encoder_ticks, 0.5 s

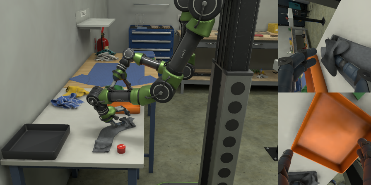R joints 15 -10 115 31 -80 129, 440 -263 106, -1 0 -100, -80 -60 1, 126, tips 0 -75 145, 12 74 147, -12 74 146. L joints -20 16 66 18 -94 -124, 398 -39 48, -71 -53 -47, 37 28 -88, 32, tips 0 25 146, 12 -24 147, -12 -24 146. Torso joints 708. Base. Camera 319 1194 686, 0 -93 -37, -100 -1 1
2224,1938,3361,2401,1132,3518,126,0,-75,145,12,74,147,-12,74,146,1823,2234,2796,2255,976,640,32,0,25,146,12,-24,147,-12,-24,146,708,0,0,2048

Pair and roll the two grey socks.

2224,1938,3361,2401,1132,3518,126,0,-75,145,12,74,147,-12,74,146,1844,2254,2777,2251,967,620,30,0,24,146,12,-23,147,-12,-24,147,708,0,0,2048
